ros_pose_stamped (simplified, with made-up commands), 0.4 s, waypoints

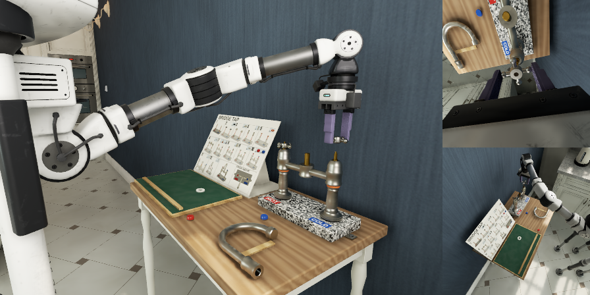R 712 -448 254, -1 1 -100, 92 -39 -1, 58. Base. Camera -14 -577 372, 81 55 -20, 56 -83 -1
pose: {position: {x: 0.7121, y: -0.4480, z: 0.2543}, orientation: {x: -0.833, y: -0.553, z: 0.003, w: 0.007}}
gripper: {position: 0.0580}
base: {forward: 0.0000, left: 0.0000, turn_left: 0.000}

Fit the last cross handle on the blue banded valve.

pose: {position: {x: 0.7137, y: -0.4475, z: 0.2369}, orientation: {x: -0.833, y: -0.553, z: 0.003, w: 0.007}}
gripper: {position: 0.0480}
